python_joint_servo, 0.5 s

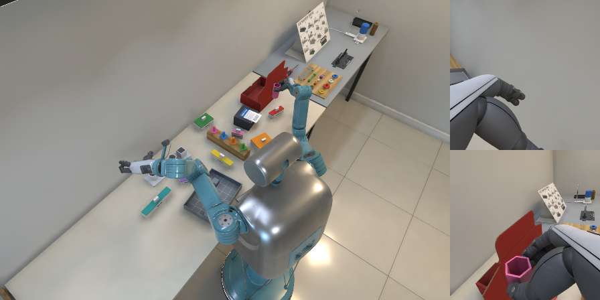R joints 53 30 24 108 16 -100 59, 566 -501 282, 69 30 -66, 41 -91 1, 30, tips 15 23 124, 21 68 125, 4 68 125. L joints 88 -14 23 130 -52 -115 29, 478 379 426, 84 -14 -53, -17 -99 0, 96, tips 15 12 123, 21 -106 124, 4 -106 125. Torso joints 266. Base. Camera -258 552 1381, 47 -39 -79, -61 -79 3
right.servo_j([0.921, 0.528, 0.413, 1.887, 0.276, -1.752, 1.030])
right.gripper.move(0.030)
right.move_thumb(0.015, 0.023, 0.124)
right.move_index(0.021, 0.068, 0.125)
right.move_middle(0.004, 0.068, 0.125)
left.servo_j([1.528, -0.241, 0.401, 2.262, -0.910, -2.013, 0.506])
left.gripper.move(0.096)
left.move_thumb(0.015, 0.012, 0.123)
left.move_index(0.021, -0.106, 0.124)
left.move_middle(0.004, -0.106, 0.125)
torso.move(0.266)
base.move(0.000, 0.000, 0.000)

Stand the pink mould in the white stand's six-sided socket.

right.servo_j([1.049, 0.453, 0.219, 2.092, 0.318, -2.006, 1.165])
right.gripper.move(0.015)
right.move_thumb(0.016, 0.034, 0.122)
right.move_index(0.020, 0.061, 0.124)
right.move_middle(0.004, 0.064, 0.124)
left.servo_j([1.530, -0.240, 0.400, 2.262, -0.911, -2.014, 0.506])
